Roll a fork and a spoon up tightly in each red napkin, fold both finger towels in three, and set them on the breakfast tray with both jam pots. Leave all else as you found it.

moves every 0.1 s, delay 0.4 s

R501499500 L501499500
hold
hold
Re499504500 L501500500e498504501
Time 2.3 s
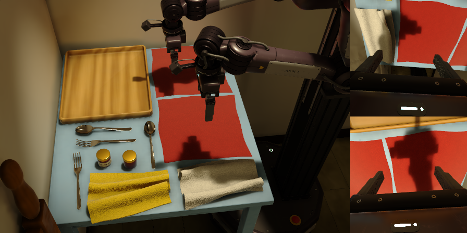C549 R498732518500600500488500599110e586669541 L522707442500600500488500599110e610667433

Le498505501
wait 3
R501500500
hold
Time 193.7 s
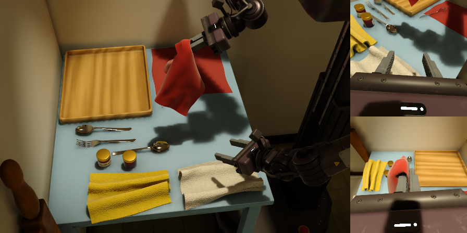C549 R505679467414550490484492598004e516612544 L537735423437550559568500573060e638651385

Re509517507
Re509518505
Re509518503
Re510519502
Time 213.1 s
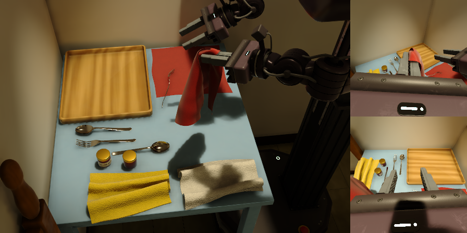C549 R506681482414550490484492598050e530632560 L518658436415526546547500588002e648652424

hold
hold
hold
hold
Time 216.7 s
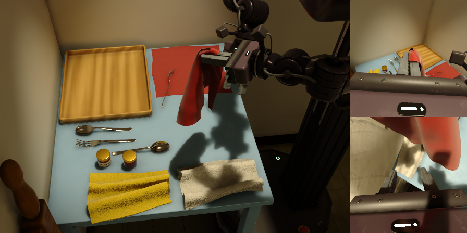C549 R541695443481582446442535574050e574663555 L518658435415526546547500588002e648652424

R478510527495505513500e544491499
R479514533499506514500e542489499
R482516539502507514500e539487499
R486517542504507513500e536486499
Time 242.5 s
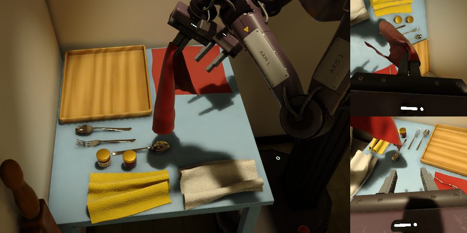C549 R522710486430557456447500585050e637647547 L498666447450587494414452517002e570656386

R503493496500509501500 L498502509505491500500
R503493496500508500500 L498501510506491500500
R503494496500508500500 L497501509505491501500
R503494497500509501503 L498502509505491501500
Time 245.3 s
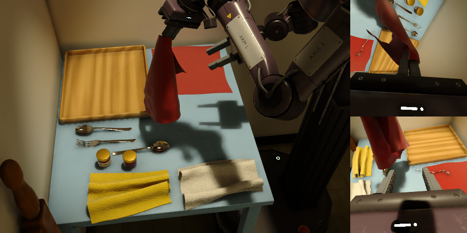C549 R526698480416554498497500600058e638650532 L492670463450587494425454453002e558653396

hold
hold
hold
hold
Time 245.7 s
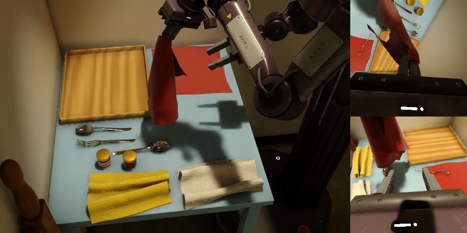C549 R526698480416555498497500600058e638650532 L492670463450587494425454453002e558653396

hold
hold
hold
hold
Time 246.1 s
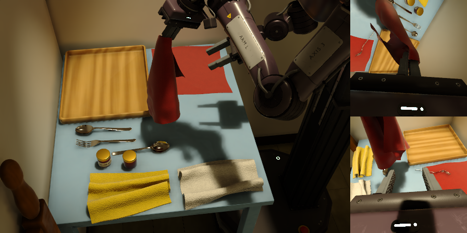C549 R526698480416554498497500600058e638650532 L492670463450587494425454453002e558653396

hold
hold
hold
hold
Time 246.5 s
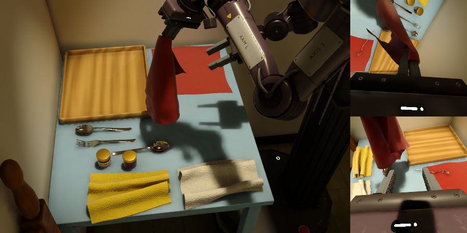C549 R526698480416554498497500600058e638650532 L492670463450587494425454453002e558653396

hold
hold
hold
hold
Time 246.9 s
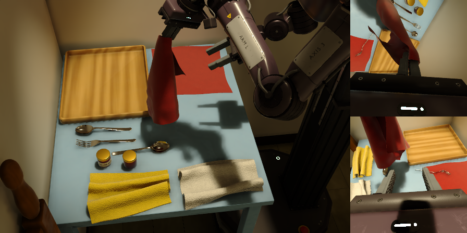C549 R526698480416555498497500600058e638650532 L492670463450587494425454453002e558653396

hold
hold
hold
hold
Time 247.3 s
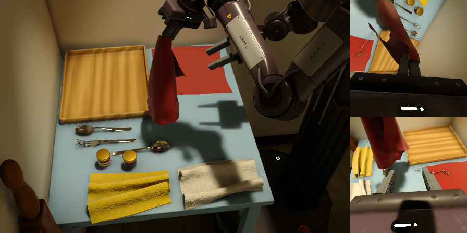C549 R526698480416555498497500600058e638650532 L492670463450587494425454453002e558653396

hold
hold
hold
R496497494500502500500
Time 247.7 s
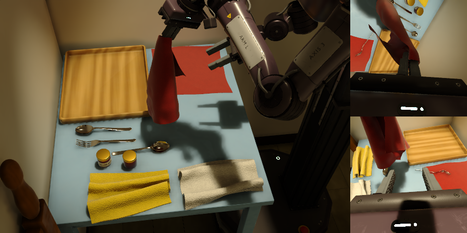C549 R526698480416555498497500600058e638650532 L492670463450587494425454453002e558653396

R491496489500504500500
R494497491e489509490
Re486511508
R500499499500500500497e485512511
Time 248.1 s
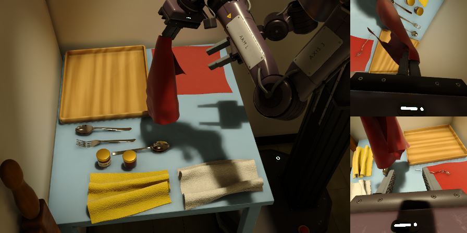C549 R526698480416555498497500600058e638650532 L492670463450587494425454453002e558653396

R493498493500503501500e485511491
R486496484500506501500e480513473
R488496486500505500500e478513481
R496498493500502500500e481511500
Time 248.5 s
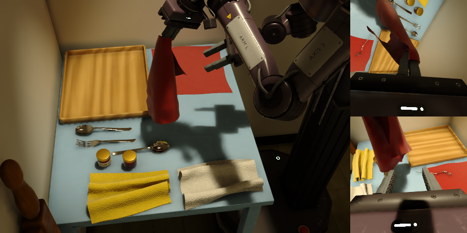C549 R523697476416555501501499600058e634653529 L492670462450587494425454453002e558653396

R500500499500500500497e483510509
R495499497500502500500e484509497
R487498490500504501500e480508481
R482498487500504501500e475509480
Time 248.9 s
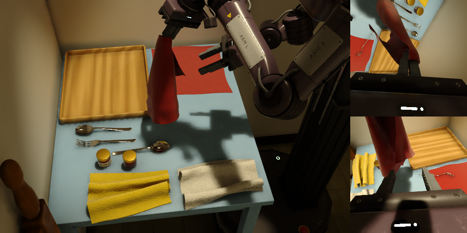C549 R519696472416554506507500600055e626659523 L492670463450587494425454453002e558653396

R481499490500503500496e472510488
R482501494e477508493
R483504498
R485507502 L502499502
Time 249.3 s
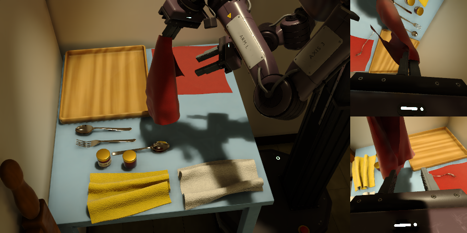C549 R516696469416553509510500600052e618663522 L492670463450587494425453453002e558653396

R486510504
R489510504
R492508504500500500497
R496505503500500500497
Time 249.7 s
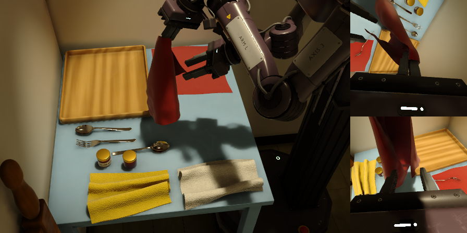C549 R507697466416553511513499599048e608666518 L492670462450587494425454453002e558653396

R499502502500500500497
hold
hold
hold
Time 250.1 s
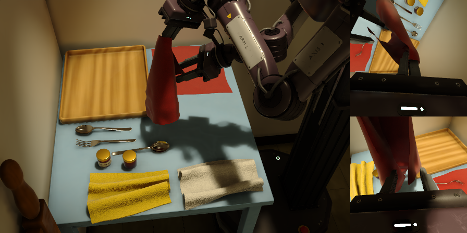C549 R502700467416553511513499599048e605667518 L492670463450587494425454453002e558653396

hold
hold
hold
hold
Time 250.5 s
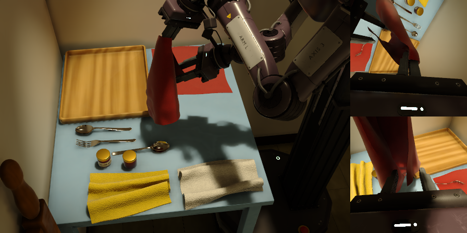C549 R501702468416553511513499599045e605667518 L492670463450587494425454453002e558653396

hold
hold
hold
hold
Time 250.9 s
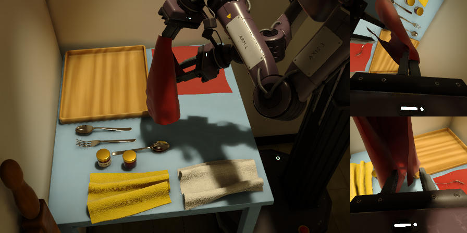C549 R501702468416553511513499599045e605667518 L492670463450587494425454453002e558653396

hold
hold
hold
R502499501500500500494
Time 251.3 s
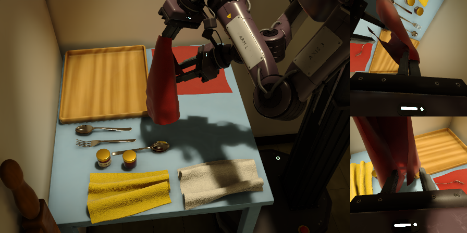C549 R501702468416553511513499599045e605667518 L492670463450587494425454453002e558653396

hold
R501500501
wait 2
R501499500500500501494
hold
R501499501500500500494
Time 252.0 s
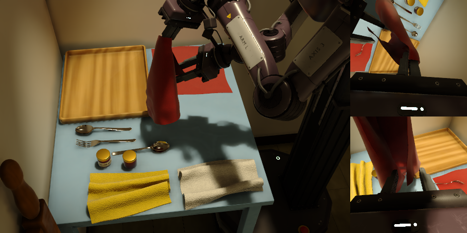C549 R501702468416553511513499599045e605667518 L492670463450587494425454453002e558653396

hold
R501500501500500500494
R501500500
R501499500500500500494
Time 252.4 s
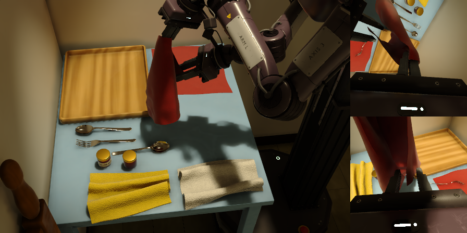C549 R501702468416553511513499599033e605667518 L492670463450587494425454453002e558653396

hold
R501499500500500500495
hold
R501500501500500500497
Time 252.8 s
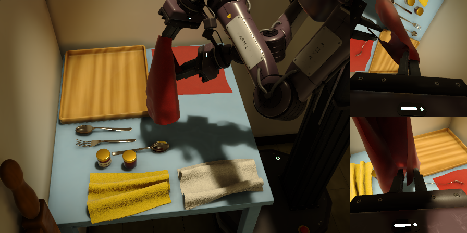C549 R501702468416553511513499599021e605667518 L492670463450587494425454453002e558653396

hold
R501499501499500500497
hold
hold
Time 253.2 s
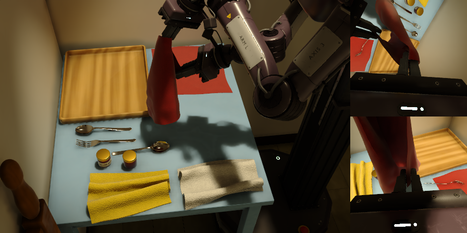C549 R501701468416553511513499599010e605667518 L492670463450587494425454453002e558653396

hold
hold
R502499501500499500504 L501499499498503500500
R502498501500498500500 L502499498496506500500
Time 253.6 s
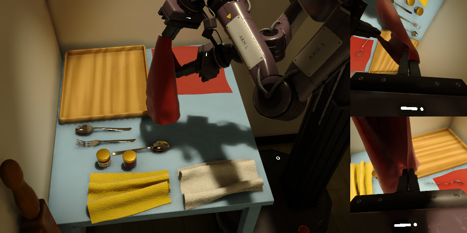C549 R501701468416553511513500599002e605667518 L492670463450587494425454453002e558653396

R503497501500497500500 L503499497494510500500
R503497502500496500500 L503499495493512500500
R503497503500495500500 L502500494492513500500
R503496502500495500500 L502500494491514500500
R503496502500495499500 L503499495491514500500
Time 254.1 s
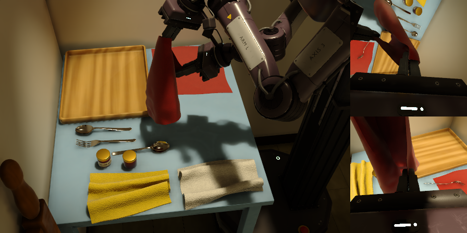C549 R501701468416553509511500599002e606667519 L492670462450586494423452458002e558653396

R503496502500495499500 L503499494491514500500
R502496502500496500500 L503499494491514500500
R502496502500496500500 L503499495491514500500
R502496502500495499500 L502500494491514500500
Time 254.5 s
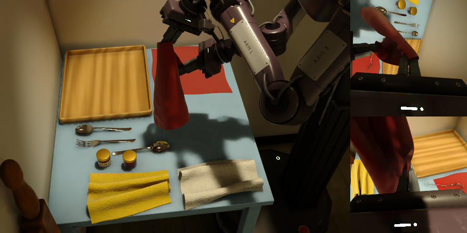C549 R503700469416554503503500600002e607667524 L493670459449586493416448484002e561654394

R502496502500495499500 L502500494491514500500
R502496502500495500500 L503499494492514500500
R502496502500495499500 L503499494492514500500
R501496502500495499500 L503500494491514500500
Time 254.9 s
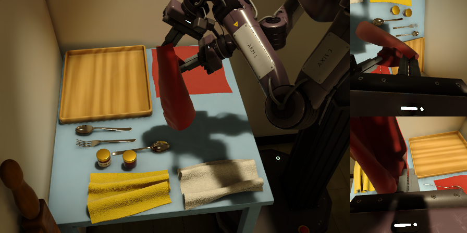C549 R503698469416555497496499600002e607667529 L493670457447585493415448509002e564655391

R500496502500496499500 L503500495491514500500
R500496502500496499500 L503500494491514500500
R501496502500495499500 L502500494491514500500
R501496502500495499500 L503500494491514500500
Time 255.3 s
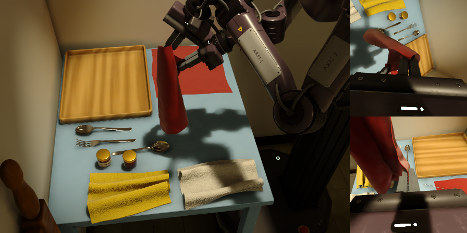C549 R503697470418556492490499599002e607667534 L494670454446584494419450531002e568657389

R500495502500495500500 L503500494490513500500
R500496501500495499500 L503501493490513500500
R500496501500495499500 L502501493490514500500
R500496502500496499500 L502502493490514499500
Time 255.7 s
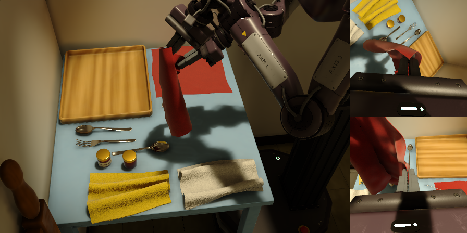C549 R503695471420558486482499598002e607666538 L495670451445583494429457556002e572658388

R500495502500496499500 L503502494490513499500
R500495502501495499500 L503501494491513500500
R500496502501495499500e493499511 L503501494491514500500
R499495501500495499500e493498510 L503501494491514500500
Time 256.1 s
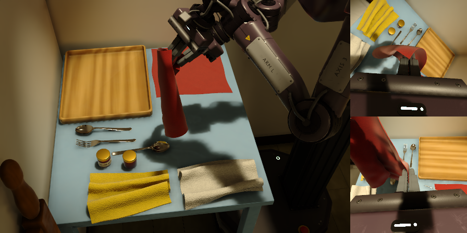C549 R503694471422559480475500597002e606666543 L495671448444582493443468576002e575658385

R499495502500496499500e495498509 L503502495491513499500
R500496502500496499500 L503501495490513499500
R500496502500495499500 L503501495491514499500
R500495501500495498500 L502501494491514499500
